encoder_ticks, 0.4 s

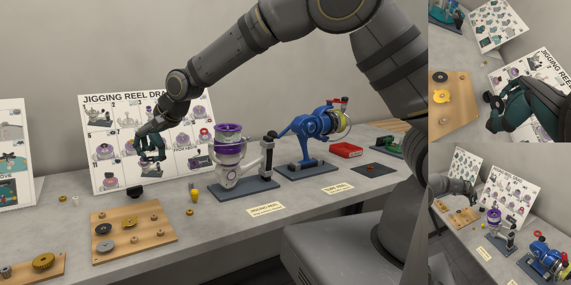R joints -54 31 -9 91 8 21 -3, 430 411 136, 0 1 -100, 72 70 1, 17, tips 14 18 91, 15 58 92, 5 37 57. Torso joints 529. Base. Camera -198 400 390, 92 -22 -33, -23 -97 -1
1429,2401,1940,3084,2136,2287,2017,17,14,18,91,15,58,92,5,37,57,529,0,0,2048

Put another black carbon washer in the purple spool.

1520,2216,1925,3204,2170,2354,1918,14,14,19,90,14,55,91,5,37,57,529,0,0,2048
